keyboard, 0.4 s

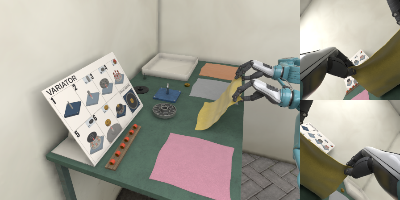R 395 392 875, -73 63 29, -58 -78 24, 0, tips 16 40 125, 23 50 126, 4 49 125. L 321 392 689, -73 62 29, 58 78 -23, 0, tips 16 -39 125, 22 -51 126, 4 -46 125. Base. Camera 565, 0 50 86, 100 0 0

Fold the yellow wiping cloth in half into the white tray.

R> a26 r48 w10 k3 l6 L> a25 r47 w11 k2 l6
